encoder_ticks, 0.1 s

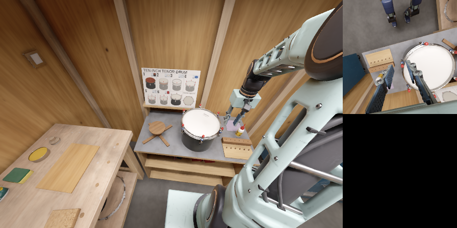R joints 22 12 4 111 -1 57 -17, 430 -129 349, 0 0 -100, 0 100 0, 40. Torso joints 431. Base. Camera 1 144 809, 70 7 -71, 11 -99 0
2297,2182,2099,3315,2036,2693,1858,40,431,0,0,2048

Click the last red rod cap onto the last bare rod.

2306,2137,2094,3348,2041,2710,1842,40,431,0,0,2048
